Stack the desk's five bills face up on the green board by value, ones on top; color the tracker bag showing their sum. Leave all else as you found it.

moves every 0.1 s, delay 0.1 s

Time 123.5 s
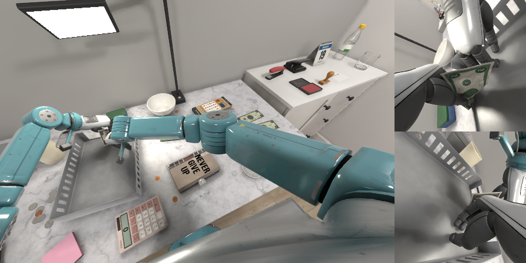C551 R424627329504598520404498528016t515531624i521561624m504563625e516567306 L402621346484596525422503438000t514457625i522450626m504450626e399578252 E480552

Ri502518504
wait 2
Rt500501500
hold
L500495497
L499496494
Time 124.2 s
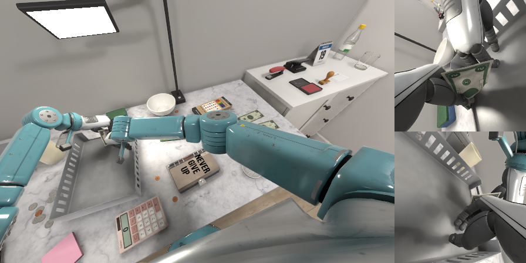C551 R424626329503598520404498527018t515530625i521563625m504563625e517568306 L402621346484596525422503438000t514457625i522450626m504450626e399578252 E480552

L499497492
L499498492
L499500492
L499501492
Ri501514502 L498502491
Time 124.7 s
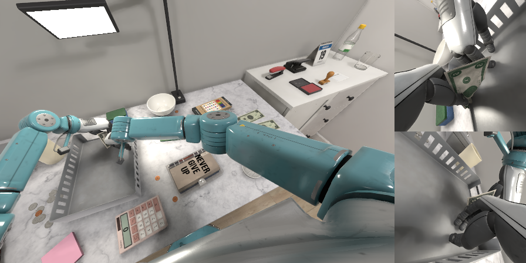C551 R423626329503598520404497527019t515530625i522564626m504563625e516568306 L401621343484595526422504438000t514457625i522450626m504450626e398579249 E480552

L498503492
Ri501513502 L499502494
Ri500512502
hold
Ri500511502
hold
Ri500510502 L500501496
hold
Ri500510502
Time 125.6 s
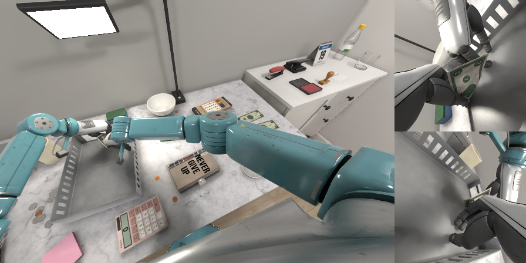C551 R423627328503598520404497527019t515530625i521564626m504563625e516568306 L401622342484595526422504438000t514457625i522449626m504450626e397580247 E480552

Ri500510502 L500502496
R506515505i500509502 L500503494
R505516506t500501500 L499504491
L498506490
L498508490i496527485
L498509491
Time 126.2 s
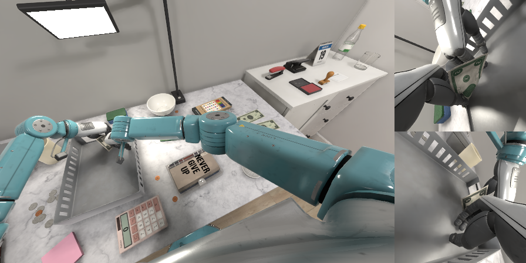C551 R423627329503598520404497527018t515531625i521564626m504563625e516568306 L400623340484595527422504438000t514457625i522449626m504450626e396581245 E480552

Ri501508502 L498509491
L498510491
Ri501507502 L498509492
L498508493
Ri501506502
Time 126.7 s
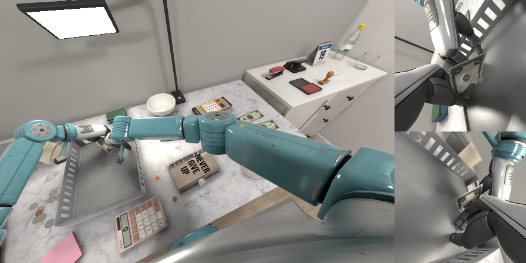C551 R423627330503598520404497527018t515531624i521565626m504563625e516568306 L400624338484595527422505438000t513457625i522449626m504450626e396582242 E480552

hold
Rt500499500
Ri501506502
hold
Ri502506502
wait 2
R506518502 L499504499
R506521502 L500501503
L500500505
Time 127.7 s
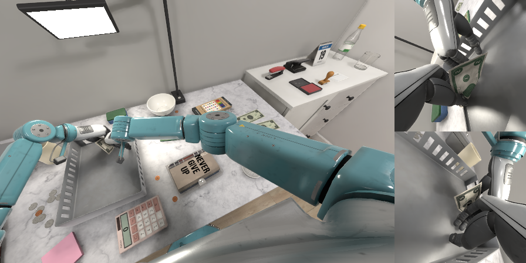C551 R423627330503598520404497527018t515530624i521563626m504563625e516568306 L400624338484595527422505438000t514457625i522449626m504450626e395582243 E480552

Ri501507501 L500500506
Rt500501500 L500500507
L500499508
Ri501507502 L501499509
L501499510
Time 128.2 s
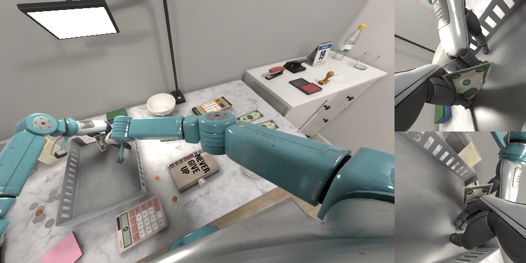C551 R423627330503598520404497528017t515531624i521563625m504563625e516568306 L400622342484595525422504438000t514457625i522450626m504450626e397580247 E480552

Rt501500500 L500498507
hold
L500498502
hold
L500498502
hold
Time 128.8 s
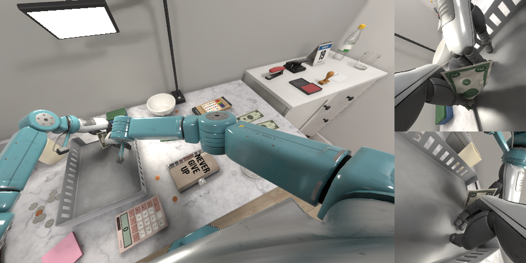C551 R423627330503598520404497528017t515531624i521563625m504563625e516568306 L401622344484596525422503438000t514457625i522450626m504450626e398579250 E480552

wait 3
R506521501i501507503 L500497502t507458477i495528484
L500495502t507457476i495529484m502516491
R506522501i501507503 L499494502t507456475i495529483m502516490
R507522501t502501500 L498493503
L497492503
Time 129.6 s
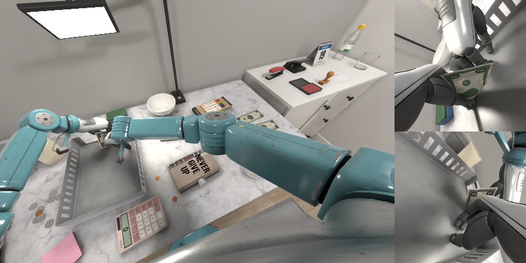C551 R423627330503598520404497527017t515530624i521561625m504563625e516568306 L401621344484596524422503438000t514457625i522450626m503452626e398579250 E480552

Ri502510502 L497492504
L496492504
Ri502511502 L495493504
L495493504
Rt502500501 L495493504
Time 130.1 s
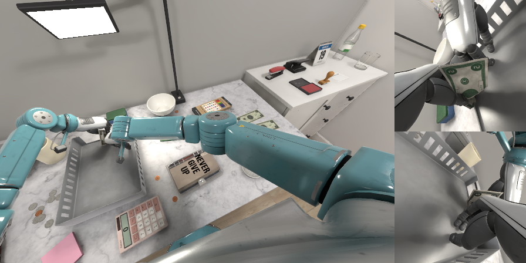C551 R423627330503598521404497528016t515531624i521562625m504563625e516568306 L399621344485596524422503438000t514457625i522450626m503453625e398578251 E480552

L495493504m502513492
hold
Rt502498501
Rt502497501
Rt502496501
hold
Rt502495500i502507502
Rt502494500
Rt502494501i502506503
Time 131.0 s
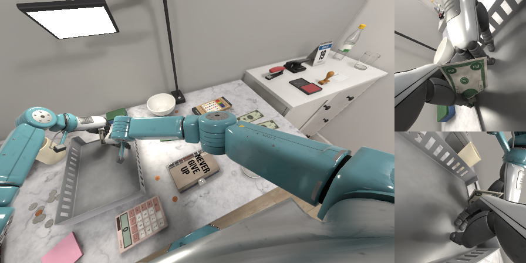C551 R423627330503598521404497528015t515533624i521564625m504563625e516568306 L399621345485596524422503438000t515457625i523450626m504453625e398577252 E480552

Rt501495501 L496493503
L494494504
Ri503507502 L492494505
Ri503507501 L492495505
L491495505
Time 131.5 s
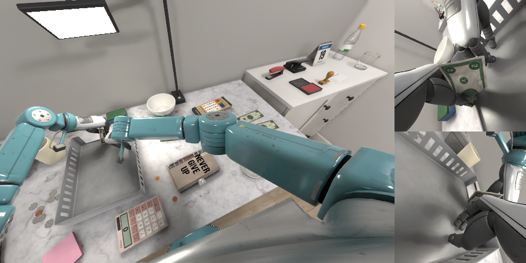C551 R423626330502598521404496528020t516529625i521564627m504563625e516568306 L397621346485596524422503438000t515457625i523450626m504454625e398577253 E480552

Rt499500500 L491496505
Ri502503501 L491496505
Rt499500501i502500500 L492496504
Ri502498500
Ri502495499 L495496503
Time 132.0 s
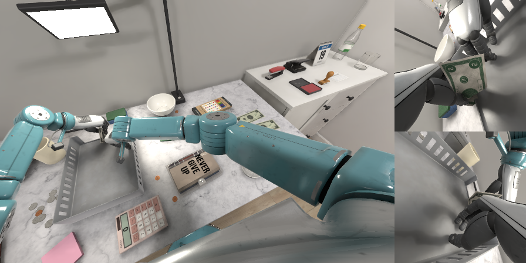C551 R423626330501598521404495528022t515530624i521570627m504563625e516568306 L395621347485596524421503438000t515457625i523450626m504454625e399575255 E480552

Ri502493499
Ri501491499
Ri501489499
Ri501488498
Rt500499500i501487498
Ri501486497
Ri501486497
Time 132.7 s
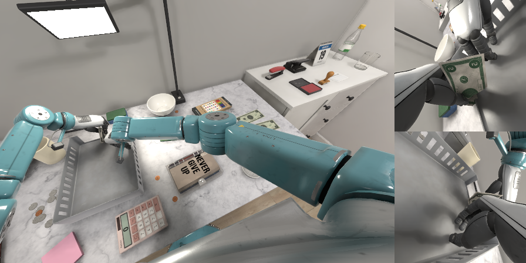C551 R422626330502598521404496528021t514530625i521568626m504563625e516568306 L395621347485596524421504438000t515457625i523450626m504454625e399575255 E480552

R508521500i500486497 L498497500
R508518500i500487497 L500499497
R508513500t502500500 L502501496
R506507501t503498500i500496499 L503503495
R504498501i500501501 L503504495
